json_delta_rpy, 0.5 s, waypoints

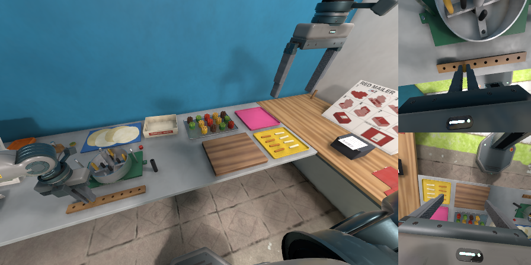R 442 -426 419, 0 0 -100, 0 100 0, 128. L 469 337 47, 0 0 -100, 0 -100 0, 11. Base. Camera 135 -24 600, 72 -21 -67, -28 -96 0

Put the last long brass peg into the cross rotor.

{"right": {"position": {"x": 0.1, "y": 0.1, "z": 0.0}}, "left": {"position": {"x": 2.1, "y": -0.8, "z": 64.5}, "grip": 0.00}, "base": {"forward": 0.0, "left": 0.1, "turn_left": 0.0}}
